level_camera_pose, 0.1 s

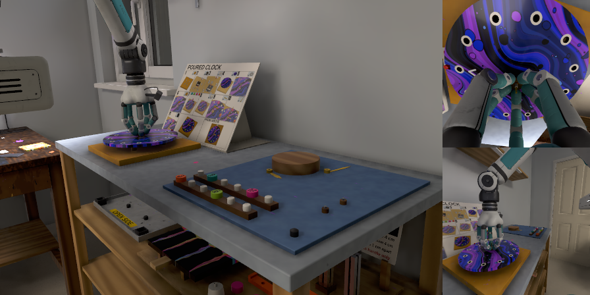R -272 229 1184, 0 100 0, -100 0 3, 17, tips 0 -16 146, 16 -5 146, 10 14 146, -10 13 146, -15 -6 146. Base. Camera 295, -1 24 97, 100 4 0
R432557546500600500400500503017t500500500i500500500m500500500r500500500l500500500 B500500500

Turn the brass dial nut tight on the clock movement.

R432558546500600500400500503000t500506497i490503495m493492495r504494496l509504495
